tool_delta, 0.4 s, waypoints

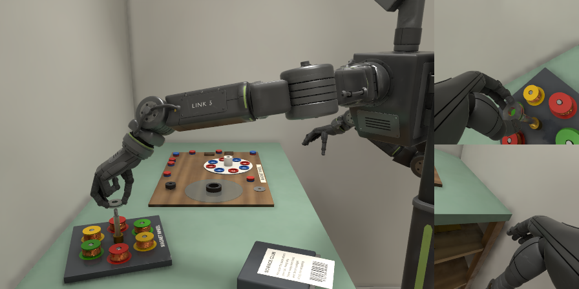R 387 417 1405, -35 93 -3, -58 -20 79, 81, tips 13 -10 103, 18 89 104, 3 90 105, -11 90 102, -24 88 86. L -215 318 695, 0 100 0, 96 0 27, 23, tips 13 -22 104, 20 -57 105, 5 -56 105, -8 -36 47, -19 -35 43. Base. Camera 430, 0 27 96, 100 1 0

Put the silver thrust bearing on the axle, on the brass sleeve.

R500500500 L500499511499501500485t501486497i499508498m500505499r500500500l500500500 B500500500
